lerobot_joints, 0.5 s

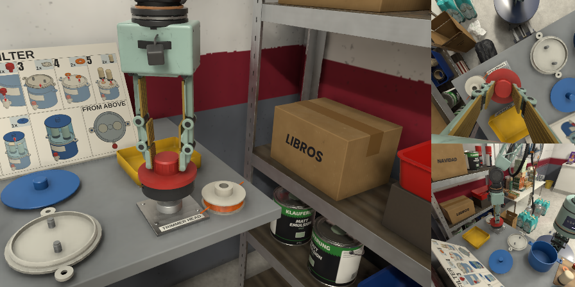R joints 41 43 106 0 31 -4, 599 -500 123, 0 0 -100, 60 80 0, 50. Torso joints 147. Camera 46 -275 423, 78 -47 -42, -51 -86 1
{"j1.pos": 41.3, "j2.pos": 42.9, "j3.pos": 106.0, "j4.pos": 0.0, "j5.pos": 30.9, "j6.pos": -4.1, "grip.pos": 28, "t1.pos": 147.5}

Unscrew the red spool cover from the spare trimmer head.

{"j1.pos": 41.4, "j2.pos": 43.0, "j3.pos": 106.1, "j4.pos": 0.1, "j5.pos": 30.9, "j6.pos": -51.5, "grip.pos": 22, "t1.pos": 147.4}
